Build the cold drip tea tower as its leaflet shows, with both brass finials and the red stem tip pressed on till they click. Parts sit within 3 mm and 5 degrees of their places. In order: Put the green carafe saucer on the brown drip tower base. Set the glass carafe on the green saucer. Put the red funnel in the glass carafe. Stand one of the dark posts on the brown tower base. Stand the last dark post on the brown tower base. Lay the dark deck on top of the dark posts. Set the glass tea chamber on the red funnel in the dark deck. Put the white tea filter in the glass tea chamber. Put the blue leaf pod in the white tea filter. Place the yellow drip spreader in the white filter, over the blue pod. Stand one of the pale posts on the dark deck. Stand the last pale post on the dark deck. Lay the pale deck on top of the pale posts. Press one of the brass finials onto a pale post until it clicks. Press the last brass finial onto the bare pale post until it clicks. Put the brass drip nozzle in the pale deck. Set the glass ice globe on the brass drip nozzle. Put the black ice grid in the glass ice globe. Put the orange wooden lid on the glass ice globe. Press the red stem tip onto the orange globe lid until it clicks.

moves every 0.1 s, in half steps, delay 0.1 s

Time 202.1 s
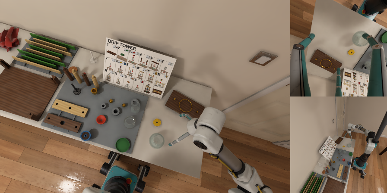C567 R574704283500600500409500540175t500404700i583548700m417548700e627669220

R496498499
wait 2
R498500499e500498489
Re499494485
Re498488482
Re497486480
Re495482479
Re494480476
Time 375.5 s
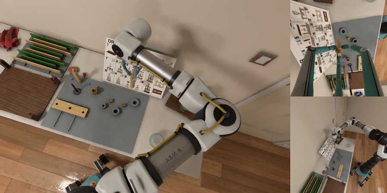C567 R507676349499600500419499442021t500485699i515509699m485509699e560602275

R638446466500514500500e542490422
R639446464500512500500e537494424
R639446464500512500500t500510497m517490493e533500429
R637448463498512499500
R637446465498512499500
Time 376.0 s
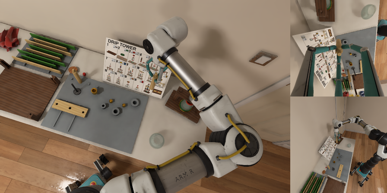C567 R534666343499600500414499449021t500485699i515509699m485509699e569600259

R637448465498512499500
R636446467501512498500
R637446465501512498500
R635448465501514498500e507468464
R637448465500514500500e503462469
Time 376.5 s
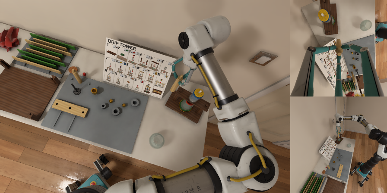C567 R561657337498600500410498456021t500485699i515509699m485509699e573598247

R637448465500514500500e501466481
R637450465500512500500e498462489
R637460465501512498500e496460494
R637482465499512497500e495470502
R631508468501512498500
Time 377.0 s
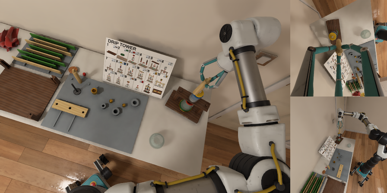C567 R588648331498600499407498465021t500485699i515509699m485509699e574591240

R615550472501510498500
R596586476501510498500
R573608480
R557612485501506498500
R538594489
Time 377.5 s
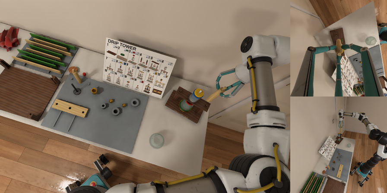C567 R609661326498600499404497471021t500485699i515509699m485509699e574592240

R527572491
R513542494
hold
hold
hold
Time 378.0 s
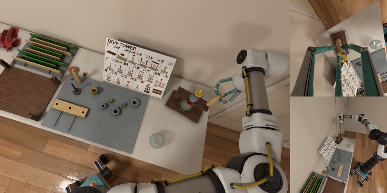C567 R614673325498600500404498472021t500485699i515509699m485509699e574597240

Rt500509497i482493493m517491493
hold
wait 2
R496498500
R493498502
hold
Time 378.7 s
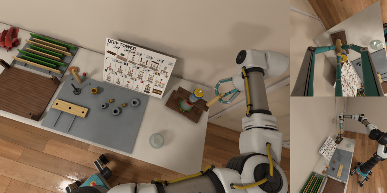C567 R614673325498600500404498472021t500485699i514509699m485509699e574597240

hold
hold
hold
R496500499
R496504499
R494508498501502498500
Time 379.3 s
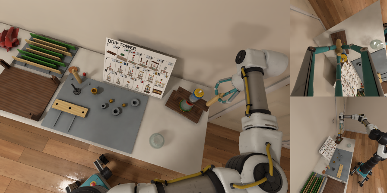C567 R614673325498600500404498472021t500485699i514509699m485509699e574597240

R494512498
R494514498i483492494m518491493
R496516499
R496516499
R496516499
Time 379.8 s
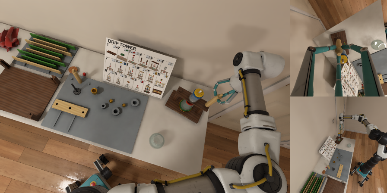C567 R613676325499600500404499473021t500485699i515509699m485509699e575597240

R496514499
R496514499
hold
hold
hold
